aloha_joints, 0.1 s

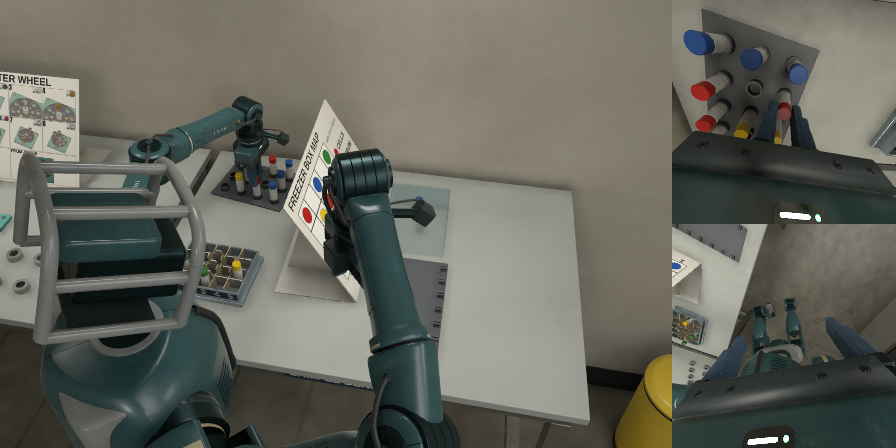R joints 135 33 -83 94 -47 115 -106, 328 -128 447, 0 0 -100, 0 -100 0, 110. L joints 84 68 -91 45 -87 84 -69, 451 641 67, -1 0 -100, -73 -68 1, 19. Torso joints 409. Base. Camera 37 -637 1122, 33 66 -68, 88 -47 -2
[1.463, 1.181, -1.592, 0.790, -1.520, 1.466, -1.211, 0.17, 2.348, 0.573, -1.443, 1.647, -0.813, 2.007, -1.847, 1.00, 0.409, 0.000, 0.000, 0.000]

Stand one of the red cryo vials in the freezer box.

[1.487, 1.187, -1.588, 0.800, -1.531, 1.490, -1.206, 0.12, 2.348, 0.574, -1.442, 1.648, -0.813, 2.007, -1.847, 1.00, 0.409, 0.000, 0.000, 0.000]
